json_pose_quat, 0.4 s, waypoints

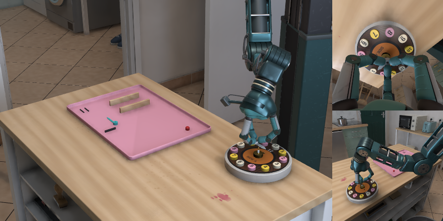R 208 448 72, 0 -1 -100, -81 -58 0, 10, tips 0 -14 136, 12 7 136, -11 6 136. Base. Camera 684 1746 860, -15 -88 -45, -98 18 -2
{"arm": {"position": [0.208, 0.448, 0.072], "rotation": [0.003, 0.889, -0.457, 0.004], "gripper": 0.010, "thumb": [0.000, -0.014, 0.136], "index": [0.012, 0.007, 0.136], "middle": [-0.011, 0.006, 0.136]}, "base": [0.000, 0.000, 0.000]}

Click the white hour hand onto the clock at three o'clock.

{"arm": {"position": [0.200, 0.458, 0.070], "rotation": [0.000, 0.892, -0.452, -0.001], "gripper": 0.000, "thumb": [0.000, -0.012, 0.135], "index": [0.009, 0.004, 0.134], "middle": [-0.009, 0.004, 0.135]}}
